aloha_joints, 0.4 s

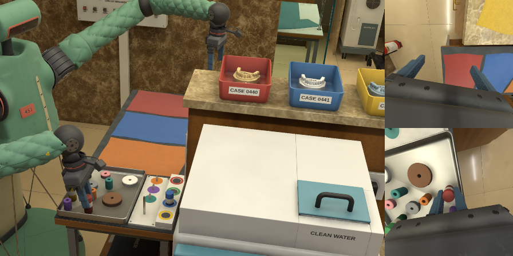R joints 106 75 -94 125 93 -87 37, 633 -383 47, 20 5 -98, 24 -97 0, 24. L joints 139 66 -124 101 110 -98 31, 699 501 184, 0 0 -100, 0 -100 0, 110. Torso joints 450. Base. Camera 1360 -1414 998, -32 81 -49, 92 39 4
[2.418, 1.150, -2.156, 1.762, 1.918, -1.710, 0.538, 1.00, 1.855, 1.303, -1.642, 2.183, 1.617, -1.520, 0.645, 0.22, 0.450, 0.000, 0.000, 0.000]

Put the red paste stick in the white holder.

[2.418, 1.150, -2.156, 1.762, 1.918, -1.710, 0.538, 1.00, 1.881, 1.271, -1.604, 2.157, 1.659, -1.566, 0.654, 0.19, 0.450, 0.000, 0.000, 0.000]
